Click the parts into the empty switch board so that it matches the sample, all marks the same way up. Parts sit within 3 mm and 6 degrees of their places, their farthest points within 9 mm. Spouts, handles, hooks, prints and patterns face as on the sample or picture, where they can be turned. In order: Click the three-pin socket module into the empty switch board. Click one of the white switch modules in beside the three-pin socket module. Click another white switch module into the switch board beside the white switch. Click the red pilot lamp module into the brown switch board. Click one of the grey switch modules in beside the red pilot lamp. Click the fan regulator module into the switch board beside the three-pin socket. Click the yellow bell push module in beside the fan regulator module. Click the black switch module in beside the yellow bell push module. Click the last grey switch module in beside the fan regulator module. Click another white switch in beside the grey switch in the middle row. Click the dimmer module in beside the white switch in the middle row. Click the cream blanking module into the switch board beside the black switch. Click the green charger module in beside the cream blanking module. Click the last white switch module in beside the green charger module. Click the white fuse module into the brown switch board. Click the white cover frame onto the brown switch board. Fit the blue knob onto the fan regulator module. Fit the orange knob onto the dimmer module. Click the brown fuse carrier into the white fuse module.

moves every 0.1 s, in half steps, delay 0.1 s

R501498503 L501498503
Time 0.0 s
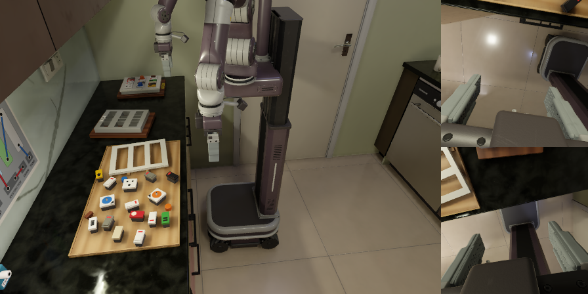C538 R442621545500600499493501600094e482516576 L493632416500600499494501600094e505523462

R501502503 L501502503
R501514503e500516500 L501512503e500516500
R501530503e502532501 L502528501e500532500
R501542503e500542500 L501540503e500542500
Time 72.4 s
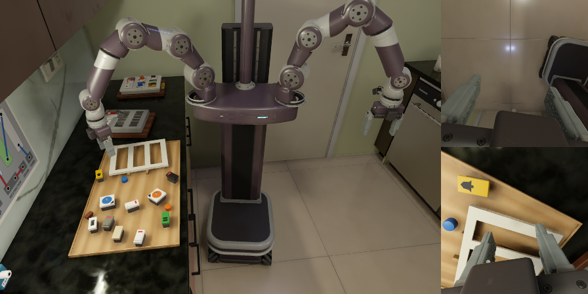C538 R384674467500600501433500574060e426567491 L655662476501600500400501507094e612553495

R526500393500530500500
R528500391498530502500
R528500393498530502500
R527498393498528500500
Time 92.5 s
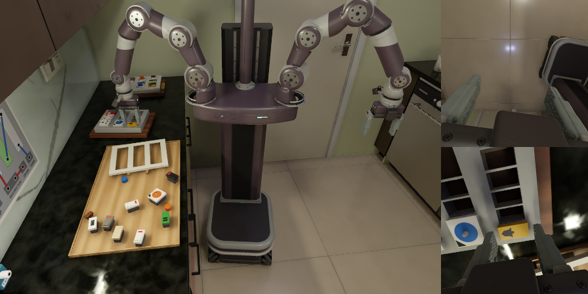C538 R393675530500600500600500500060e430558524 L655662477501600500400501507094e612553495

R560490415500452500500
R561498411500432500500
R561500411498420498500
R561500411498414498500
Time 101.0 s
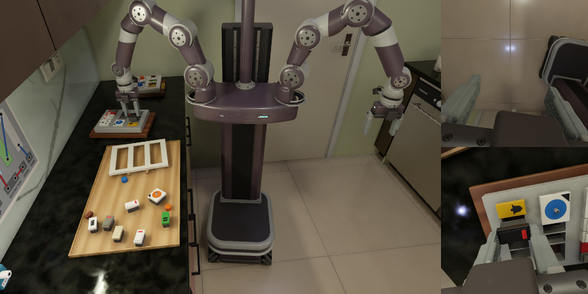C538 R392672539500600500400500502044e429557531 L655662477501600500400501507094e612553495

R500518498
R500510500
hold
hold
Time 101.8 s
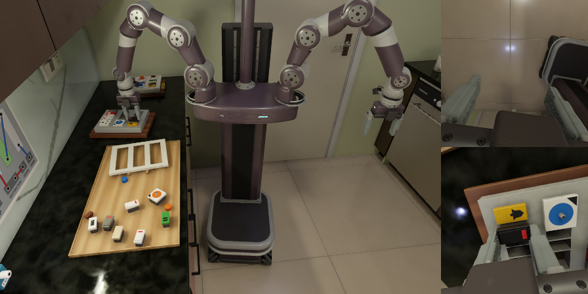C538 R392678539500600500400500502044e427560531 L655662477501600500400501507094e612553495

R500530498
R500530498
R500534498
hold
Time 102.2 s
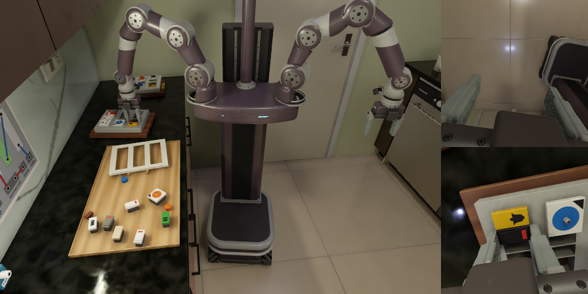C538 R392681539499600500400499502045e424563532 L656662477500600500400500507094e612553495

R500522498
R500510498
R500496498
R500492498
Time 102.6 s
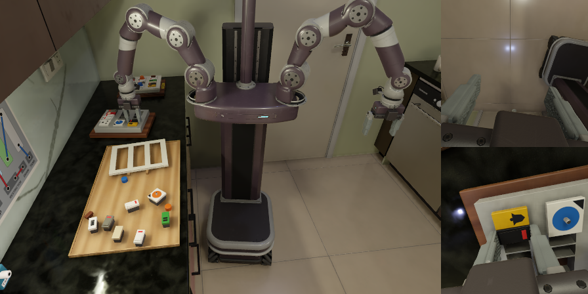C538 R392681539499600500400499502044e425563532 L655662477501600500400501507094e612553495

hold
hold
hold
R500492498500500498510
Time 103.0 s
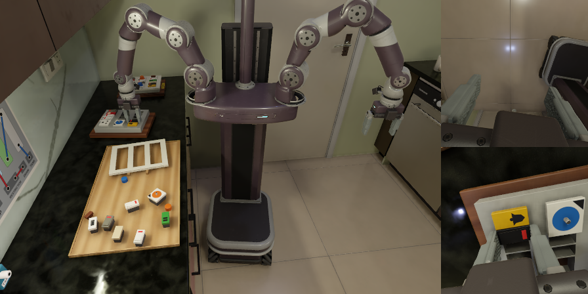C538 R392681539500600500400500502044e425563532 L655662477501600500400501507094e611553495

R500492498500500498509
hold
hold
R500498500
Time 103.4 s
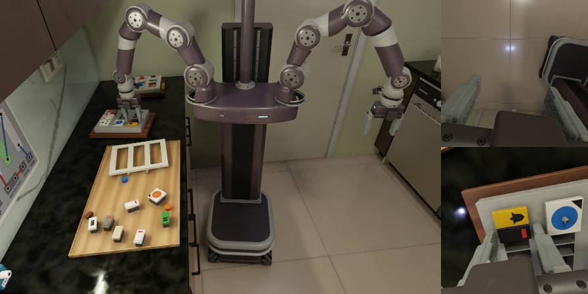C538 R392680539500600500400500502053e425562531 L655662477501600500400501507094e612553495

R500484500
R500470500
R502466500
R502474498
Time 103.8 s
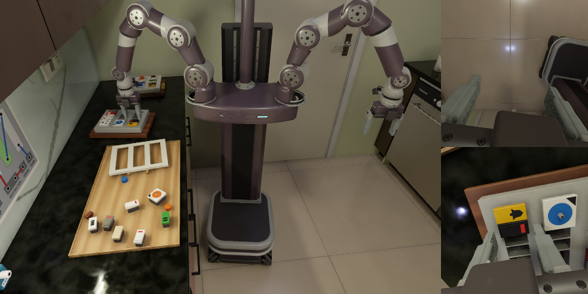C538 R392675539500600500400500502053e428559531 L655662477501600500400501507094e612553495

R500484498
hold
hold
R500500500
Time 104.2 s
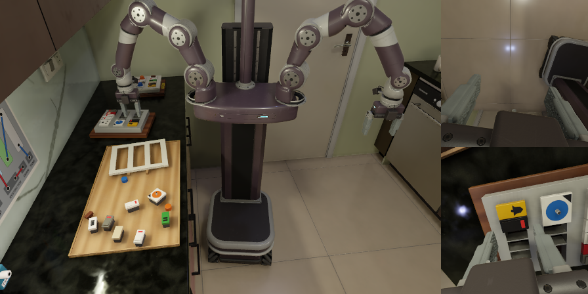C538 R392673539500600500400500502053e429558530 L655662477501600500400501507094e612553495

hold
hold
B501500500
B509502500
B523504500
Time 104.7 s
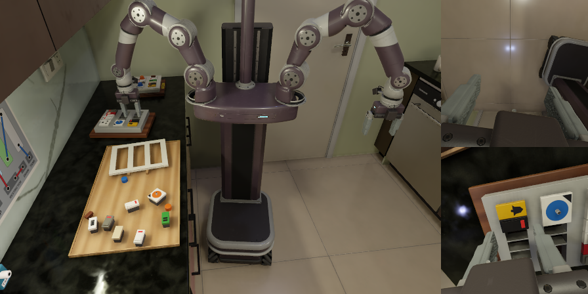C538 R392673539500600500400500502053e429558530 L655662477501600500400501507094e612553495

B538507500
B548509500
B552510500
B548509500
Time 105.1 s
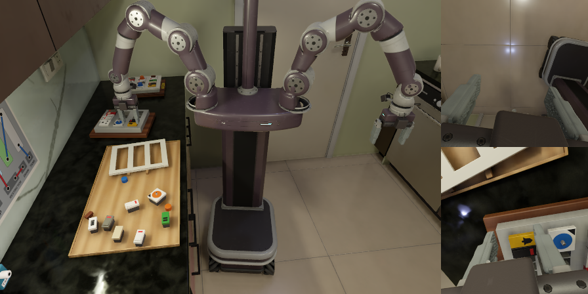C538 R395673517500600500400500502053e431558509 L657662455501600500400501507094e614553474

B536507500
B521504500
hold
hold
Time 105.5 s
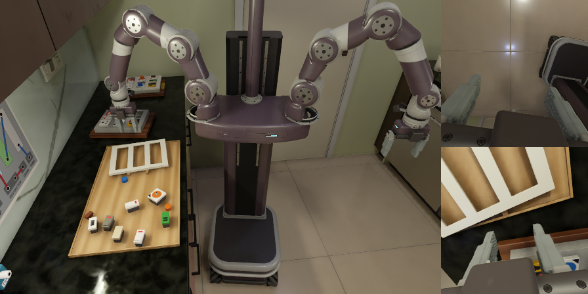C538 R396673507500600501400500502053e433558499 L659662444501600500400501507094e615553464

hold
hold
hold
hold
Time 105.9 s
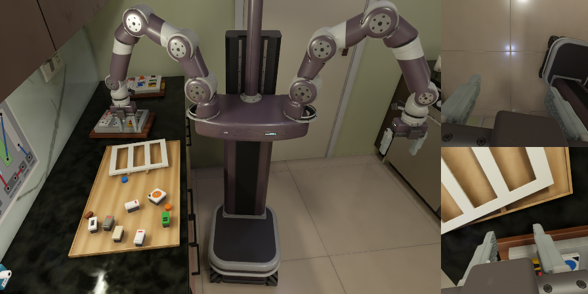C538 R396673508500600500400500502053e433558499 L658662446501600500400501507094e615553464

hold
hold
R501500484500504500500
R505500460500510500506
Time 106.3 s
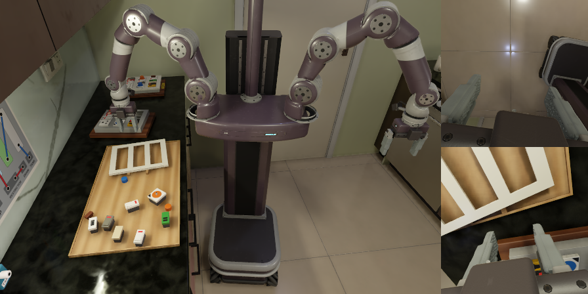C538 R396673507500600500400500503053e433558499 L659662445501600500400501507094e615553464

R507498432500518500500
R508498410500528500500
R510500398500536500500
R511500396500542500500
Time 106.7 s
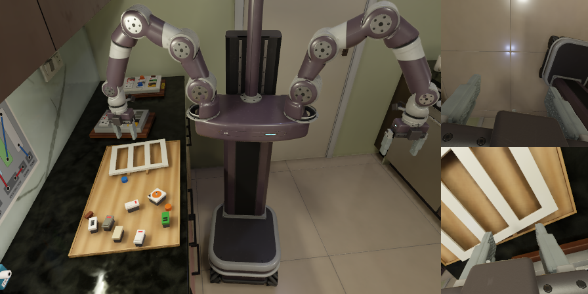C538 R398673488500600501403500523059e433557488 L659662445501600500400501507094e615553464

R510500398500546500500
R510500398498548502500
R510500398498548502500
R510500398498546500500
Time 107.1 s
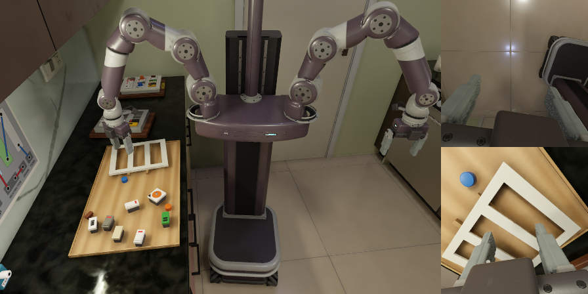C538 R400673466500600501417499555059e435557475 L659662445501600500400501507094e615553464

R511500396498546500500
R511500396498548500500
R508500397498548502500
R508500397498546502500
